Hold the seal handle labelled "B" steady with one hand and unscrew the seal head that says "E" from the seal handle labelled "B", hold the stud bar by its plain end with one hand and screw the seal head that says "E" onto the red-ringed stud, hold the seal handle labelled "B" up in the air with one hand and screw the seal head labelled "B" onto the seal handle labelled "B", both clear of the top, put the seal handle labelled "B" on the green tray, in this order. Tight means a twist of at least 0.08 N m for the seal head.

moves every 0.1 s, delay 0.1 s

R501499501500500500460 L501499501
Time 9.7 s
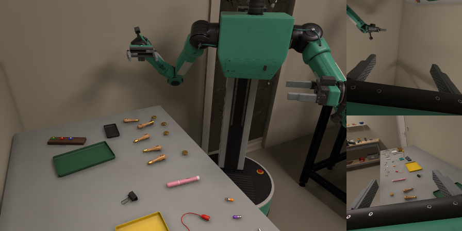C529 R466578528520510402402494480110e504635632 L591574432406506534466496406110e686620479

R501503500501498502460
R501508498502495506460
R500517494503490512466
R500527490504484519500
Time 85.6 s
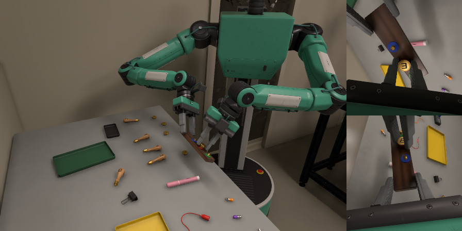C529 R514625443504566425434445448043e448602550 L526625425444581484577544454024e646593460

L501499501467547491500
L501498501468547491500
L501499501468547490500
L501499501468548490500
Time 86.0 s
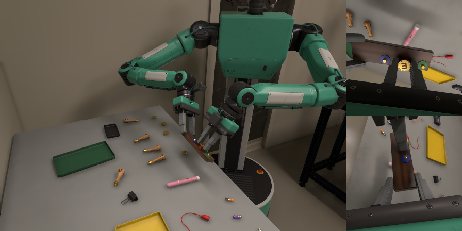C529 R514625443503566425434445449043e448602550 L526624425444581484530501405024e647586458

L501499501468548491500
L501499502467548491500
L502499502468548491500
L501498502468548490500
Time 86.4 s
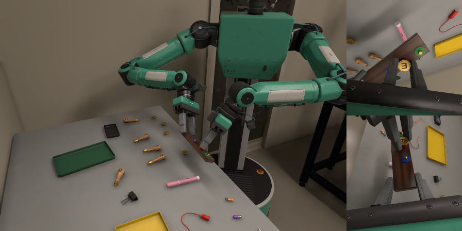C529 R514625443504566425435445448043e448601550 L526625425444581483470461413024e648580456

L501498501468548490500
L501499501468548490500
L501499502468548490500
L501499502468548490500
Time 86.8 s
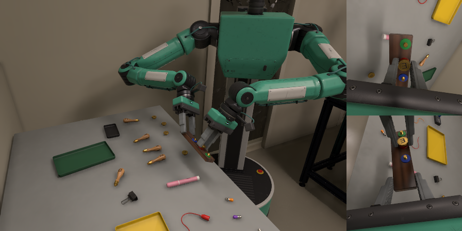C529 R514625443504566425434445448043e448601550 L526625425444581483420442486024e648575455

L501499502469546491500
L501499502472542492500
L502499501477535493500
L502499501481527494500
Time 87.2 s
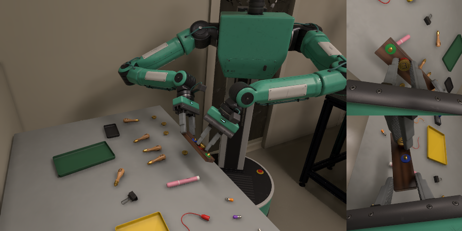C529 R514625443504566425434445448043e448601550 L526624425444581484423455545024e648572455

L501499501486520495500
L501499501490514497500
L501499501494509498500
L502499501
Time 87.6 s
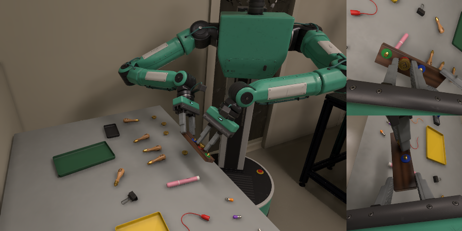C529 R514625443503566425434445449043e448602550 L526625425444581484433468567024e648571455

R502498501500499500500
hold
hold
L501499501499501500516
hold
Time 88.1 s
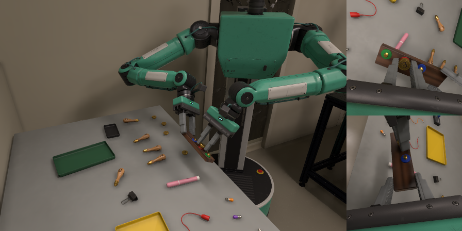C529 R514624442503566425434445449043e448602549 L526625425444581484434468567027e648571455

hold
hold
R500500501 L502497502
R499501500 L504495502
R496503501500502499500 L508492500501499500500
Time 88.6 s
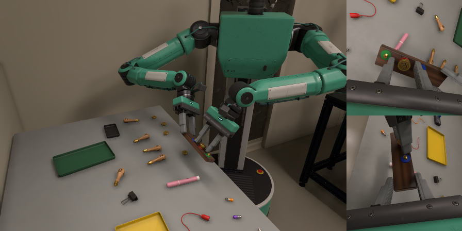C529 R513625443504566425435445448043e448601550 L526624425444581484434468568040e648570455

R490505502501504498500 L513491496502497500500
R477507506503511496500e495495510 L514493495505491500506
R460509512505520493500e492490516 L510500499511483500500
R446510518506528491500 L501506507517474499500
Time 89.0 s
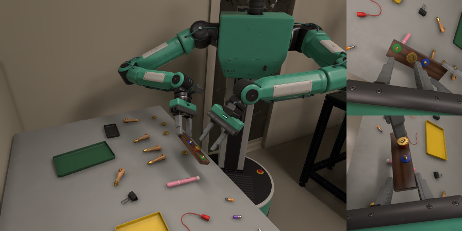C529 R507628444498568427427449454043e446599554 L531622424446582483428465560046e651569454

R436511522506533489500 L495511516522466498500
R434511523504536489500 L491513521523461498500
R433510524503538490500 L491514522523459498500
R434509523501538492500 L491513522522458498500
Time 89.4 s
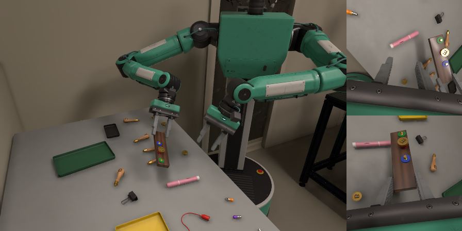C529 R480633452477575438407465492043e442594565 L528627430455588486410456506046e643571455

R434509523499538494500 L491513522520458498500
R433509524498538495500e496489513 L491513522519457498500
R434509524496538496500e497490510 L491513522518457497500
R435508524494538498500 L491512522516456497500
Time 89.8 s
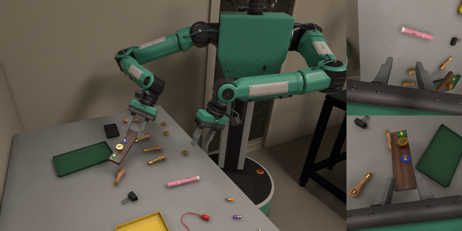C529 R448637463453578459417475549043e440588572 L523634440468594489430469435046e633573458

R435508524492538500500 L490512522514456496500
R434508525491538502500 L490513523514455496500
R435507524490537504500 L491513522512455496500
R435507524488536506500 L491513522511454495500
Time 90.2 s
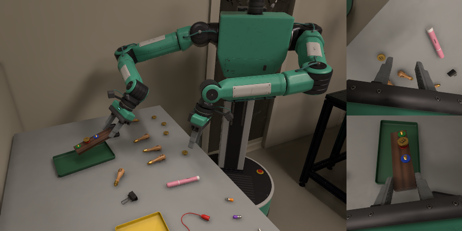C529 R424641472437574477449482584043e440588574 L519639448478597492475487404046e622577462

R438507523487534507500 L491512522509455495500
R446511521488530507500 L491512522507455495500
R460516516491523507500 L492511521506456495500
R477520510495513505500 L493509518504464495500
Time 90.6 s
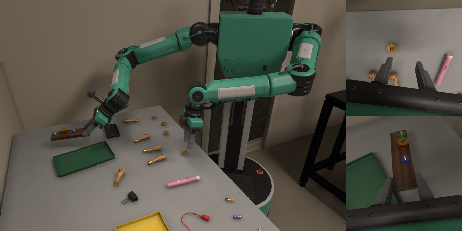C529 R399645481425566498494496600043e442593573 L515644456491599494538499408046e612580468

R491524504497506503500 L496506513503474496500
R500523501 L498503507501485498500
R503519501 L500501503500493500500
R502511500 L501499502500498500500
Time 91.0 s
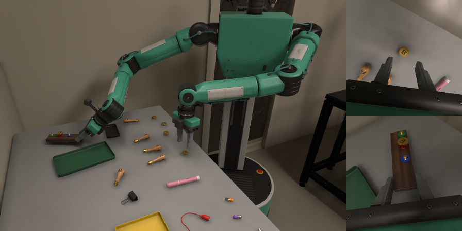C529 R395655482423563502502500600043e444599572 L512647461497600496567499426046e607581471

R501505500
R501501501e500500496
hold
hold
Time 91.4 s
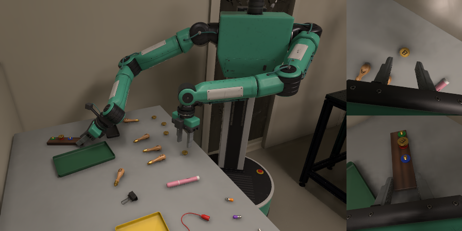C529 R395658482422563502502500600043e444599571 L513647461497600497567500426046e607581471

R501499501501500499500
hold
hold
L502504501500500500491
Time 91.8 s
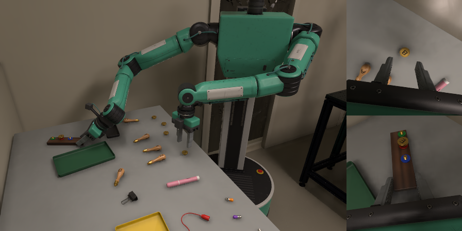C529 R395657482422563502502499600043e444599571 L513647461497600497567500426046e607581471

L503511502
L504517502
L503520502
L502519502
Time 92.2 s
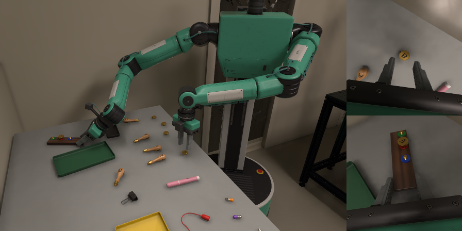C529 R395657482422563502502499600043e444599571 L513654461497600497567500426037e607585472

L502517502
L501512501
L501507500
L501502501
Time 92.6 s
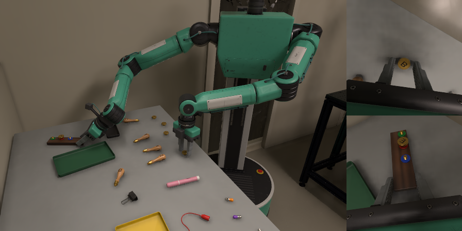C529 R395657482422563502502499600043e444599571 L513660461497600497567500426037e607588473

hold
R501499501500500499513 L501499501500500500463
hold
hold
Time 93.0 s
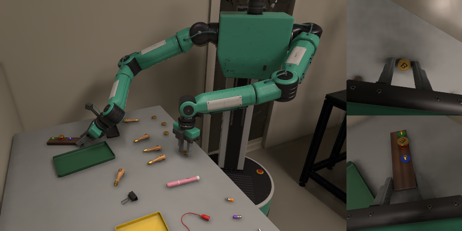C529 R395658482423563502502499600056e444599571 L513660461497600497567499426024e607588473

hold
hold
hold
R501496500 L502492501
R501492500 L502484501500500501500
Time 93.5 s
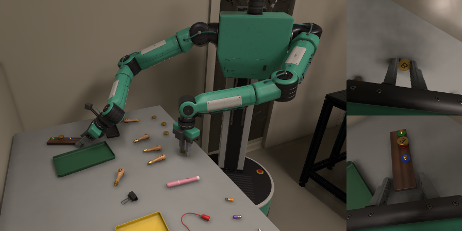C529 R395657482423564502502499600056e444599571 L513659461497600497567499426024e607587473

R501485501 L502475499501497502500
R502480501 L503470497502491504500
R503475500500499500500 L505473494506481508500
R505474498500497500500 L506480491510473512500
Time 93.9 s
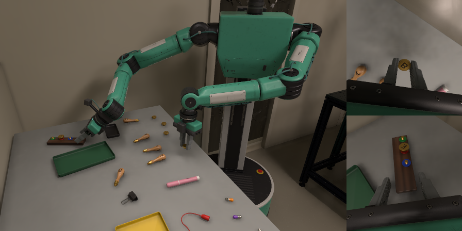C529 R395649482423564501501499600056e443596572 L514648460489599501579510440024e612584469

R509476493501494498500 L508485488513466515500e534518488
R515483488502490497500 L509486487516464515500e536521490
R521489482502485495500 L509487487519463514500
R527495477502481494500 L508487487521464513500
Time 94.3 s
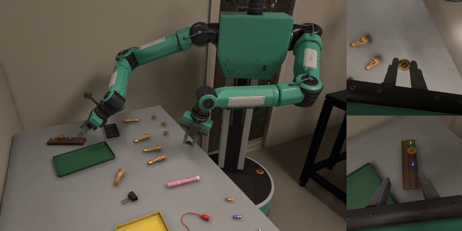C529 R401643477426567492487497599056e441591573 L517643454468594511593533484024e627591464

R530498474501478494500 L508487488524465512500
R531500474501477495500 L509487487526466511500
R532500473501477496500 L509486487528467510500
R533499473500476496500 L509486486530469509500
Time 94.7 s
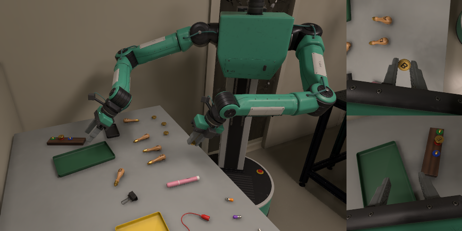C529 R415644464439573470453497588056e441591573 L521637448443579523576541550024e640600464

R533499473500476497500 L509485486532472508500
R533499474499476498500 L509485487533473507500
R533499473498476499500 L509485487535475506500
R533498474498476499500 L510485486537477505500
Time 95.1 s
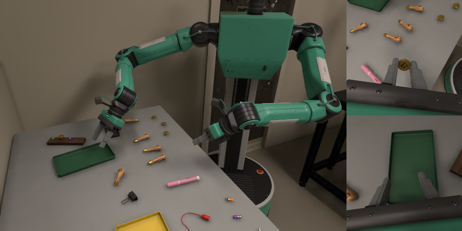C529 R428644453454574450426499567056e441591572 L524631442425558532547511588024e647608467

R533498473497477500500 L510484486538480504500
R534498473496477501500 L510484486539482504500
R533498474496477502500 L511484487541484503500
R532497476495477502500 L511484487541487503500
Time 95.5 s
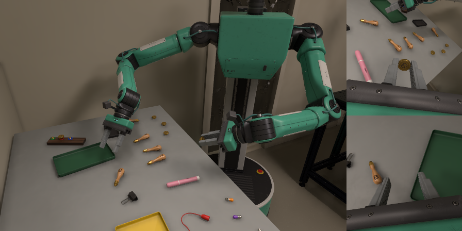C529 R440644443470571436410500543056e442594569 L528625436415537538526466590024e650614470

R529497479495480502500 L511483486540490502500e494510508
R524498483495484502500 L510485487538493502500
R517498487496488501500 L508488490531495501500
R512498492498492501500 L506492494521497501500
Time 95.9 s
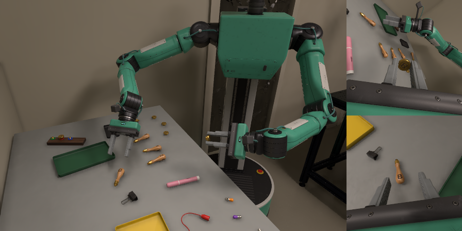C529 R450643434486566426402500518056e443596566 L532619430410511541518422560024e649618473

R507498497 L503495498510499501500
R503499500499499500500
hold
hold
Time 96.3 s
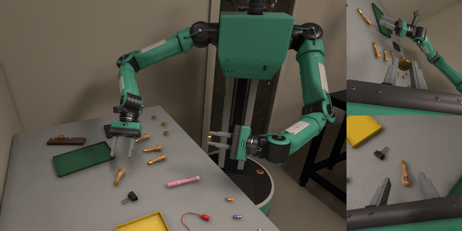C529 R451643434487565425401500516056e443596566 L532619430409508541518419556024e648618473

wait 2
R501502498500500500484
R501507495
R501514491501499500500e505509488
R500518489e506511486
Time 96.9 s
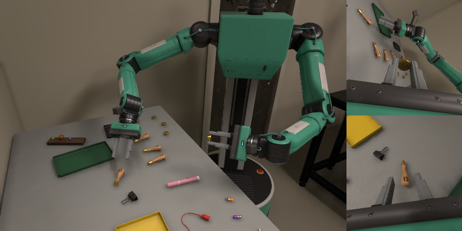C529 R451646432488566426401500516040e444598563 L532619430409508541518419556024e648618473

R500518490 L502498501
R501517494
R501515498
R501513501
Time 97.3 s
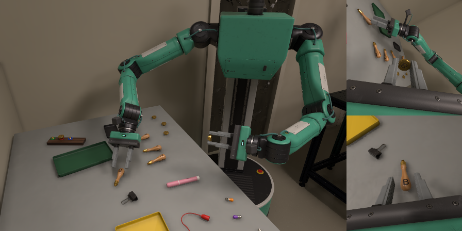C529 R451654428488566426401500516040e447603560 L533619430409508542518419556024e649618473

R501509501
R501505501
L501499501
R501499501
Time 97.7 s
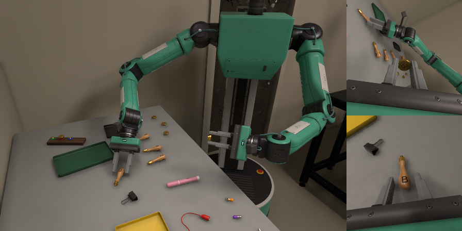C529 R451658428488566426401500516040e447604560 L533619430409508541518419556024e649618473

R501499501500500500460
hold
hold
hold
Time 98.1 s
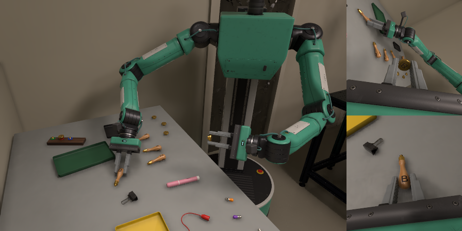C529 R451658428488566426401500516023e447604560 L532619430409508542518419556024e648618473

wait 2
R501492501 L500499502
R502485501500499500500 L499499502
R505475502500497500500 L497499503
R510469504500493500500 L496499503
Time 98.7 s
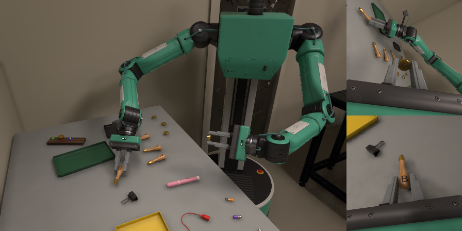C529 R452651429490566426401500513023e446602560 L531619430409508542518419556024e648618473

R521468507501485501500 L495499504
R532471510501477501500 L495500504
R541474512500470501500 L495500504
R546476514499466501500 L495500504500499499500
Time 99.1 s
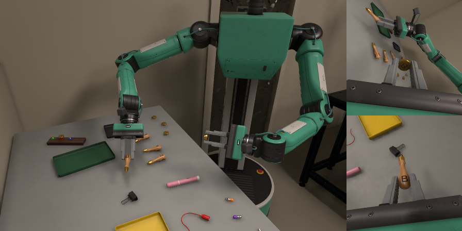C529 R465640432515567427402498478023e442592563 L529619431409508542518419556024e646618474

R548476515497464501500 L494499504
R549476516495464500500 L494499504500500500500
R549475516493465499500 L494499504
R548475516491466498500 L495500504
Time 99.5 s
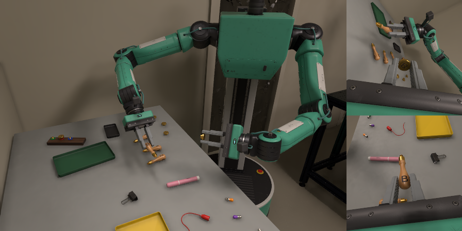C529 R484630438548562438424494435023e441589564 L525619433409509541518419556024e644618474

R546476516489467498500 L495500504
R543477515488469497500 L496500504
R533482512490477497500 L497499503
R522487508493484497500 L498499502
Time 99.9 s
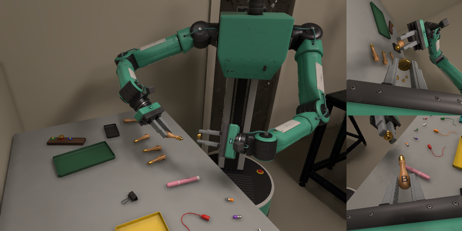C529 R500623444571552453453485413023e443594561 L524620434409509541518419556024e643618474

R512493505 L499499502
hold
R502499501500499500500
hold
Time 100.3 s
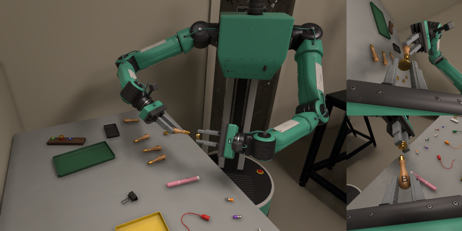C529 R501622444574550456457484411023e443595560 L523620434409509541518419556024e642618474

hold
L500498503
L498498506500501499500
L495498508
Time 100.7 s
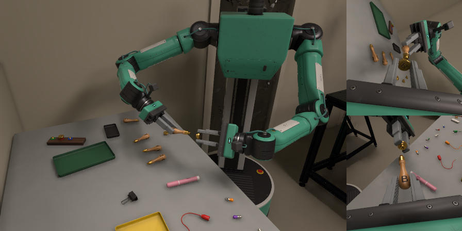C529 R501622444574550456458484411023e443595560 L523620435410509542517419556024e642618474

L493498509500501499500
L492499509
L492499507
L494499505
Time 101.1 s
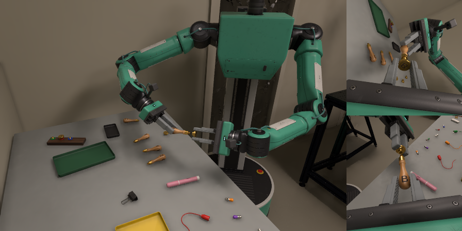C529 R501622444574550456457484411023e443595560 L519620438410510542517419556024e640618474

L496499503
L497499503
hold
hold
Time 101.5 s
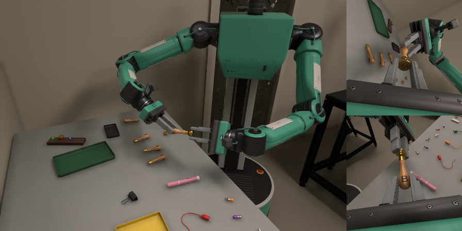C529 R501622444574551456458484411023e443595560 L517620439410510542517419556024e639618475

hold
L500499502
L500499502496501502500
L500499502477503510500
L500499502457505519500
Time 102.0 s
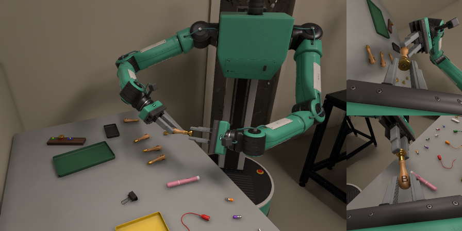C529 R501622444574551456457484411023e443595560 L517620438410511542525434571024e639618475

L500499502447506524500e491504506
L500498502445507525500
L500498502445507526500
L500499502444507526500
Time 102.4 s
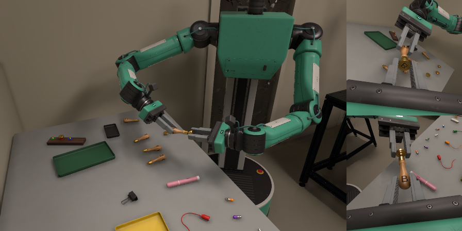C529 R501622444574551455457484411023e443595560 L517620438409512541541504591024e637620477

L500499502444507526500
L500498502444507525500e492505506
L500498503444508526500
L500499503444507526500
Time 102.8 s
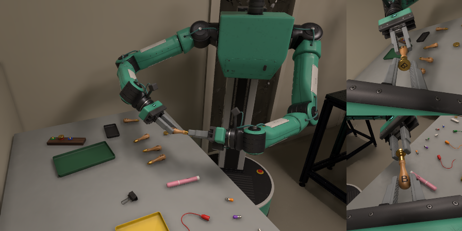C529 R501622445574551456457484411023e443595560 L517620438409512539529585543024e636623480

L500499502444507526500
L501499502444507525500
L500498502444507526500
L500499502444507526500e490504507
